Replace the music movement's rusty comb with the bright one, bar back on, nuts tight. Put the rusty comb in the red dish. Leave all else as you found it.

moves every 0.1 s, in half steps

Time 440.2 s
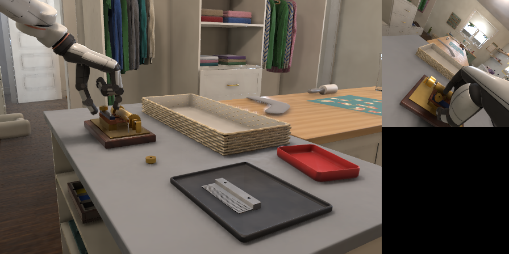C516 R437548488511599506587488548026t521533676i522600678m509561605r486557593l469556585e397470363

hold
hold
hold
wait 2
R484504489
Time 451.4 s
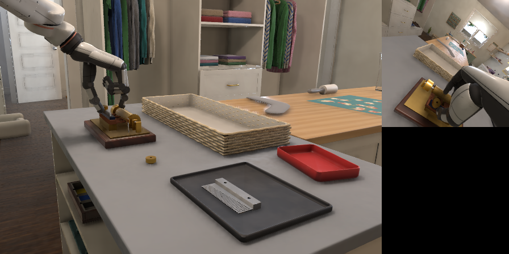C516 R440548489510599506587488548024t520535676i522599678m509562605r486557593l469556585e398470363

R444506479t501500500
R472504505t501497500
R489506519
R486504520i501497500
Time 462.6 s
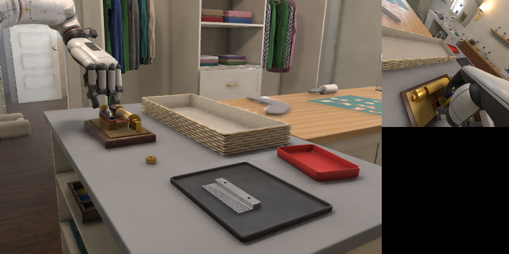C516 R435547492500600501587500450025t521534676i522599678m509562605r486557593l469556585e398498402

hold
R502502494500500500500t500502500i499499500
Rt500508500i499493500
Rt500511500i500489500
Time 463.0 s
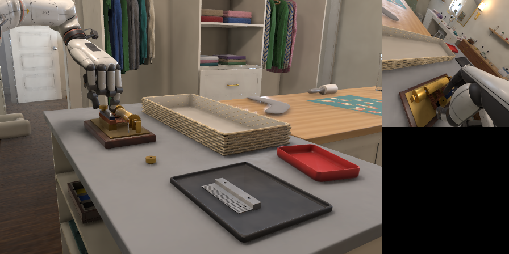C516 R435548491500600500586500449021t521537676i521597678m509561605r486557593l469556585e399498402

Rt500510500i501488500
Rt501500500i500498500
Rt501504499i501496499m500500498r500501499l501500498
Rt501509497i501493497m500499495r500500496l501500496
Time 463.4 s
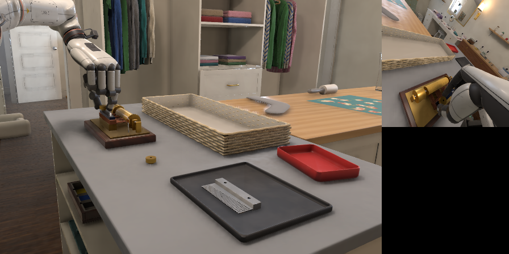C516 R435548491500600500586500449010t522543676i522588678m509562605r486557593l470556584e398499402

Rt501515496i502487496m500499495r500500496l501501496
Rm500500495r500500496l501501496
Rm500500495r500500496l501501496
Rr500501496
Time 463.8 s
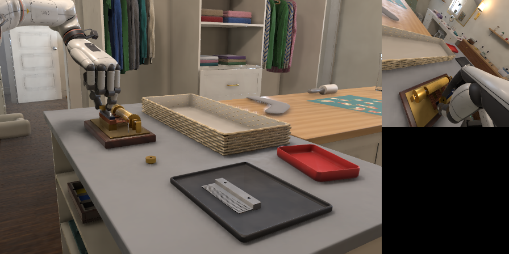C516 R435548491500600500586500449006t522545676i523584677m509561598r486557588l470557579e398499402

Rm500500496r500501496l500501497
Rm500500496r500501496l500501497
R503500495500494500500
R503500495500484500500m500501496r500501497l500501497
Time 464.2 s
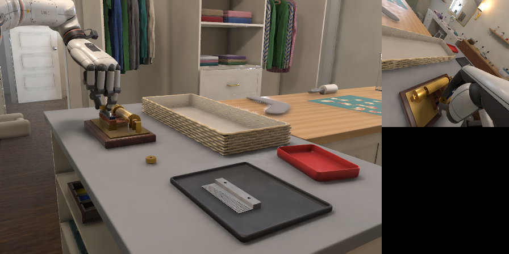C516 R435548491500600500587500450006t522545676i523584677m510561593r486558583l470558575e398498401

R502500497500468500500
R502500497502454501500m500501497r499502498l500501498
R501500496502448501500m499502498r499502498
R501500496503448499500
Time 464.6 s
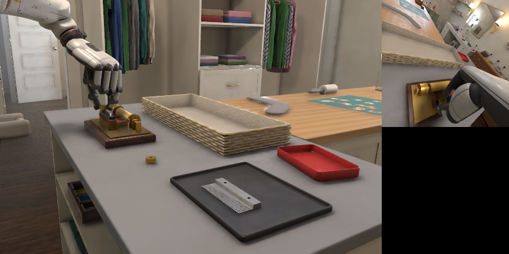C516 R436548491499600499598500478007t522545676i523584677m509563589r486560580l469559573e397487391

R501502496503448499500
R501500496502448501500
R501500496502448501500
R501502496503448499500
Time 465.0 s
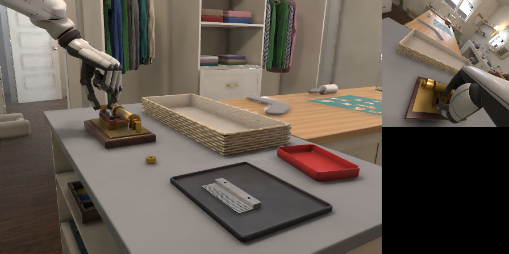C516 R436548491500600499599500513008t523545676i523584677m509564589r486560580l469559572e398477379

R501500496503448499500
R501500496502446501500
R501502496503448502500
R502500494503448502500
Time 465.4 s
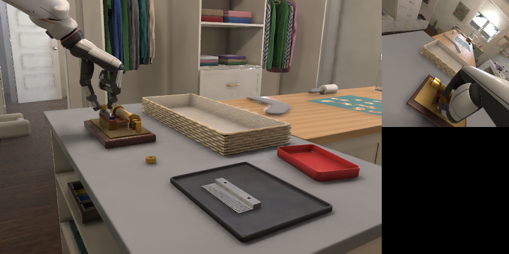C516 R436548492500600499584500554008t523546676i523585677m509564589r486560580l469559572e399472368

R502500494502448501500
R501502496502448501500
R501502496502448501500
R502502494502448501500t499511497r500501499
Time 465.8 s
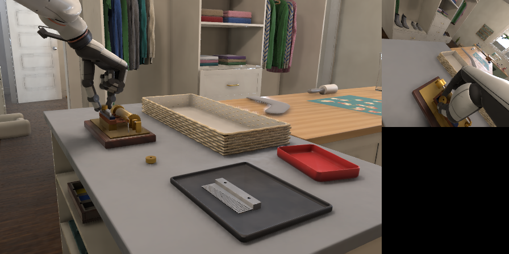C516 R435548491500600499557501582007t523546676i523586677m509564589r486560580l469559572e401469362

R502502494502448501500
R503502495501448503500
R503502495501448503500
R503502495501448503500
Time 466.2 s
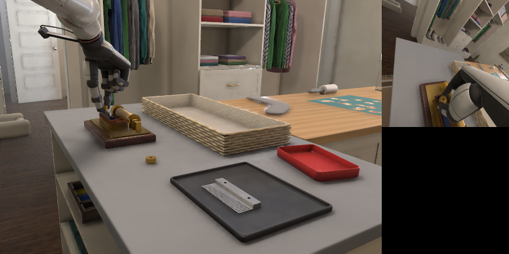C516 R435548491501600499521501598007t523547676i522586677m509564589r486561579l469559572e404469361

R503502495501448503500
R503502495501448503500
R503502495501448503500t498509497i502487496
R503502495501448503500
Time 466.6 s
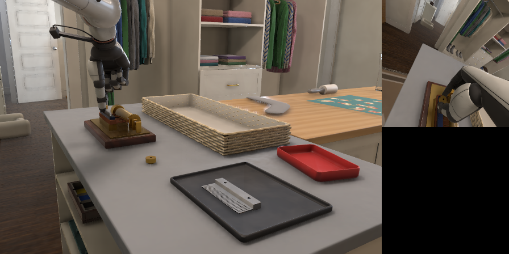C516 R435547491501600500482500598007t523547675i522587677m509564589r486561579l469559572e408472365

R505502496501448503500
R503504495501448503500
R503504495499448502500
R505504496499448502500
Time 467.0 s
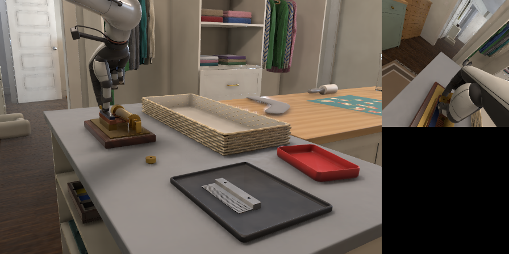C516 R435547491500600501445500584007t521548675i523587677m509564589r486561579l469559572e414477373

R505504496499448502500
R505504496499452502500
R505504496497470501500
hold
